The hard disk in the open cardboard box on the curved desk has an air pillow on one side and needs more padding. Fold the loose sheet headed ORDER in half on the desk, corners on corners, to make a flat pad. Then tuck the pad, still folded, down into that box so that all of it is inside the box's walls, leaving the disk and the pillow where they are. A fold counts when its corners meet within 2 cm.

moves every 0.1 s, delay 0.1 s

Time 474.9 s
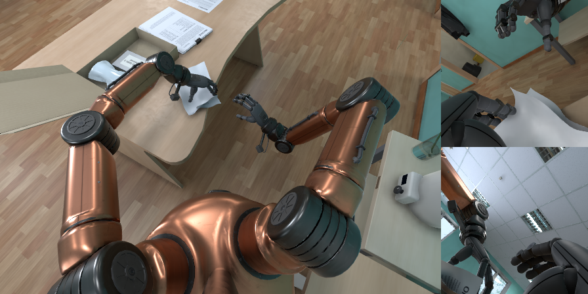C564 R512654364419530551479405523066t512500605i517578605m503579605r490580602e580595324 L480660382509600503405509472081t513515602i517414605m503409605r490410602e421606308

R497498508502492497500 L504502500t500491503m500502501
R497498508502492497500 L504502500
R497498508501492497500 L504502500500500500500
R497497508501492497500 L504502500t501493502
R498498507502493498500 L504502500500500501500m500502500
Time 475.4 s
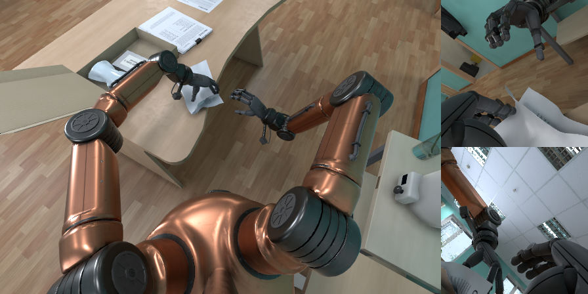C564 R510653368414533539471406516066t512500605i517578605m503579605r490580602e576593326 L482659382508600502404508472081t512511603i517415605m503410605r490410602e423605309

R498498505501496499500 L504502500
L504502500
L504502500500500500500
L504502501t501496501
L503503501
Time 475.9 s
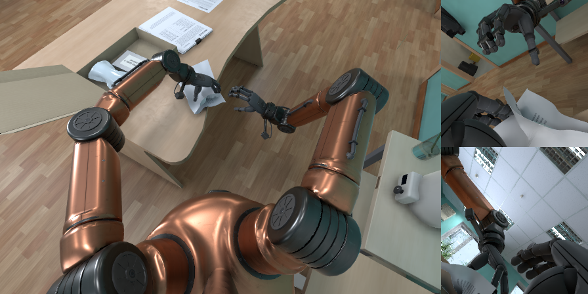C564 R509653370412534533468406513066t512500605i517578605m503579605r490580602e574593327 L483660383506600502404506473081t513509604i517414605m503411605r490410602e425605309

L503502500499500501500t501497501
L504502500
L504502501
L502502500t500497501
Lm500500499
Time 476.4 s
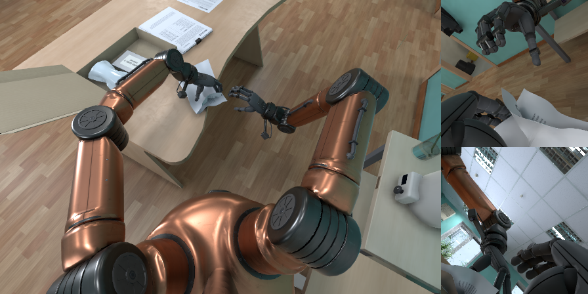C564 R509653370412534533468406513066t512500605i517578605m503579605r490580602e574593327 L485660383504600501404505472081t513510603i517414605m503411605r490410602e427604310

Lm500500499
Lm500499500
hold
Lt500497501
hold
Lt500494501i500501500m500503500r500503500
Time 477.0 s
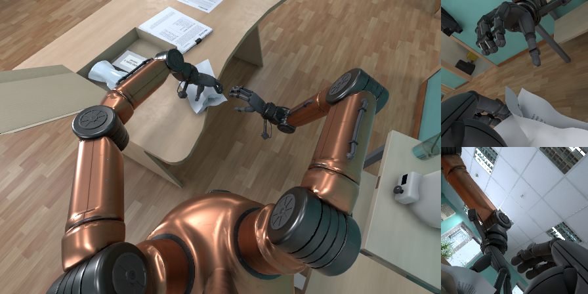C564 R509653370412534533468406513066t512500605i517578605m503579605r490580602e574593327 L485660383504600501404505472081t513510603i517414605m503410605r490410602e427604310

L498500499502500495500i500503500m500511500r500511500
L496497499504500489500t500490501m500511500r500507500
L494497499504497486500m500505500r500505500e478520488
R500500500 L493497500504493485500i501498499m500503500r500503500
L493499501504489489500
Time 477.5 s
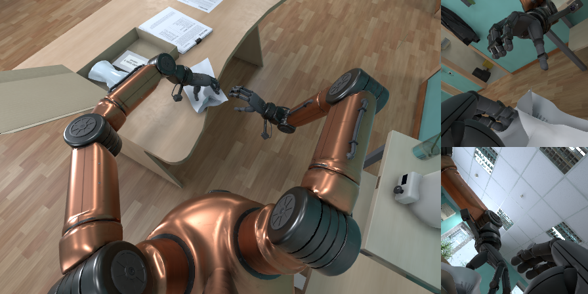C564 R509653370412534533468406513066t512500605i517578605m503579605r490580602e574593327 L484658383517598506406518471072t513505604i517420607m503420605r490418602e421608307

L494501503503484494500t500495501i500494498r500503500
L495503503501482497500t501479501i500504501m500506500r500503500
L495504503500482499500t502466497i500513501m500510500
L496505504498481502500t500503499i500497498m500499500r500499500
L498503505497481504500t500515499e501466504
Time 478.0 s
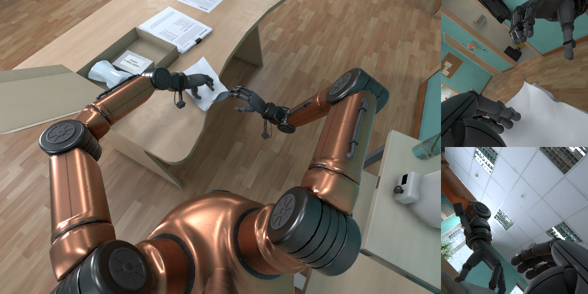C564 R509653370412534533468406513066t512500605i517578605m503579605r490580602e574592327 L480658385522596516421527444039t513479604i517428608m503428605r490423602e411607302

L498501504496482504500i500492497e509461508
L497504504495482504500t499504500i500497499m500501500r500503500e517458509
L495505504495481505500t500510500i500502500m500499500r499500500e521462509
L495505504494481504500t500510500r500499500e521473507
L495505504494482503500t500512499e517486506
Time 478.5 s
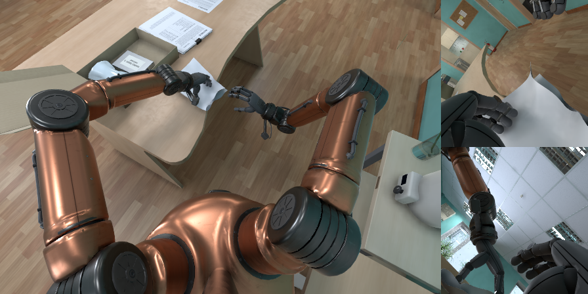C564 R509653370412534533468406513066t512500605i517578605m503579605r490580602e574593327 L479659388508599512444515419061t512494605i517420605m503422605r489422602e416587306

L494506503494483503500t500510499r500499500e514493505
L495506503494486503500t501508499e513497505
L496505502494490503500e510501504
L498504501496494502500
Lt501501500
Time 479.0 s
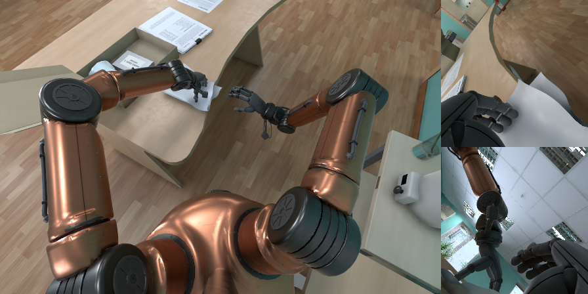C564 R509653370412534533468406513066t512500605i517578605m503579605r490580602e574593327 L476660389501600502465502406071t512505604i517421605m503421605r489421602e424581309

Lt501500500
Lt502498500
hold
Lt502497500
Lt502496500
Lt502495500
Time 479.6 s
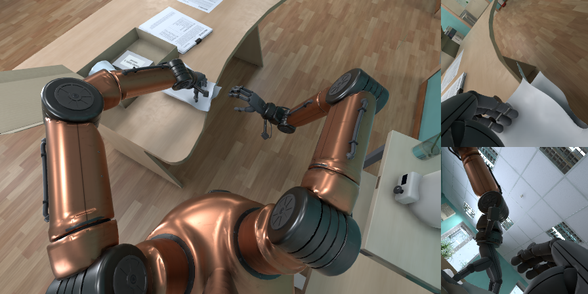C564 R509653370412534533468406513066t512500605i517578605m503579605r490580602e574593327 L476660389501600502466502406071t512504604i517421605m503421605r489421602e425582309

L500502500t501495501
Lm500501500
Lt501496501
Lt501495501
hold
Lt500494501
R500499502499500498500 L501503499
R500498508497500492500 L505503498500500500500t500494501m500501501
